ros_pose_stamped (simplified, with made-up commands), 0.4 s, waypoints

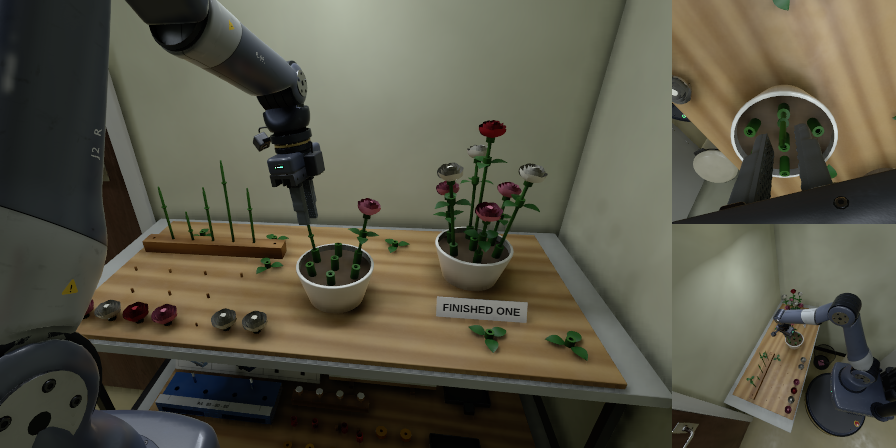R 494 -195 170, -11 -12 -99, 92 -39 -5, 22. Base. Camera -108 -255 477, 88 1 -48, -1 -100 -4
pose: {position: {x: 0.4937, y: -0.1948, z: 0.1699}, orientation: {x: 0.830, y: 0.552, z: -0.079, w: 0.022}}
gripper: {position: 0.0218}
base: {forward: 0.0000, left: 0.0000, turn_left: 0.000}

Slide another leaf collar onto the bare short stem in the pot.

pose: {position: {x: 0.4895, y: -0.2113, z: 0.2288}, orientation: {x: 0.816, y: 0.573, z: -0.075, w: 0.021}}
base: {forward: -0.0001, left: 0.0001, turn_left: 0.000}
